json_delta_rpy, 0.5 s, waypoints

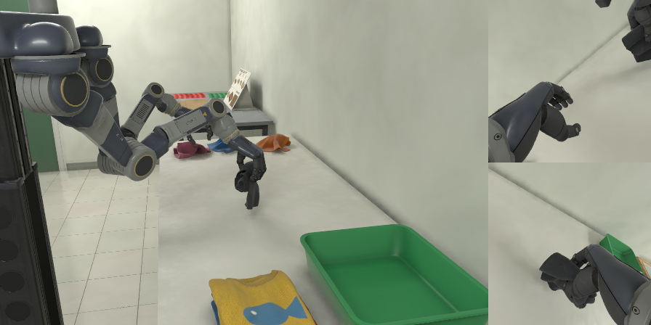R 535 139 931, 0 0 -100, 95 -32 0, 15, tips 15 30 125, 21 60 126, 4 60 126, -13 54 122, -28 55 109. L 405 442 982, 26 -2 -97, -96 6 -26, 44, tips 15 -17 124, 21 -76 125, 4 -76 126, -12 -77 121, -27 -79 110. Base. Camera 300 -1071 1377, 17 94 -31, 98 -18 -1

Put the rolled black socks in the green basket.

{"right": {"position": {"x": -2.0, "y": 0.4, "z": 2.0}, "grip": 0.00, "thumb": {"thumb_x": 0.2, "thumb_y": 3.8, "thumb_z": -0.8}, "index": {"index_x": -0.1, "index_y": -2.1, "index_z": -0.5}, "middle": {"middle_x": 0.1, "middle_y": -0.4, "middle_z": -1.1}, "ring": {"ring_x": 0.2, "ring_y": -1.0, "ring_z": -0.4}, "little": {"little_x": 0.1, "little_y": 0.9, "little_z": 0.0}}, "left": {"position": {"x": -2.0, "y": 0.4, "z": 0.0}, "grip": 0.47, "thumb": {"thumb_x": 0.0, "thumb_y": 0.3, "thumb_z": 0.1}, "index": {"index_x": -0.1, "index_y": -0.3, "index_z": 0.0}, "middle": {"middle_x": -0.1, "middle_y": -0.5, "middle_z": -0.3}, "ring": {"ring_x": -0.5, "ring_y": 0.7, "ring_z": 0.6}, "little": {"little_x": 0.1, "little_y": -0.2, "little_z": 0.0}}, "base": {"forward": 30.5, "left": -26.3, "turn_left": 0.0}}
